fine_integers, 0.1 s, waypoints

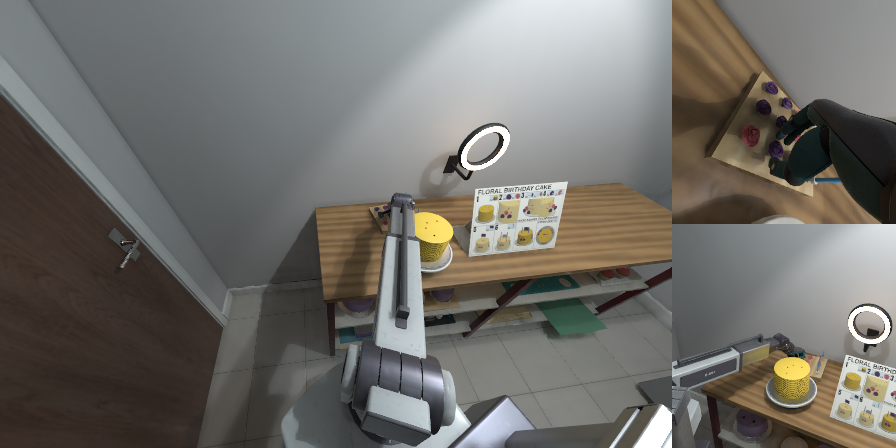R 589 -494 895, -11 -23 -97, 91 -41 0, 28, tips 15 25 122, 24 68 123, 6 68 123, -9 31 78, -19 32 70. Base. Camera 25 131 1655, 62 -33 -71, -47 -88 0
58891,-49443,89543,25086,16265,-3237,2784,1544,2529,12187,2352,6797,12312,646,6828,12289,-904,3127,7818,-1860,3201,7036,0,0,0

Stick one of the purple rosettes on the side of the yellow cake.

58865,-49386,88843,25118,16298,-3304,1681,1544,2929,12186,2376,6045,12220,646,6194,12291,-910,3118,7766,-1817,3250,7135,-89,-9,2
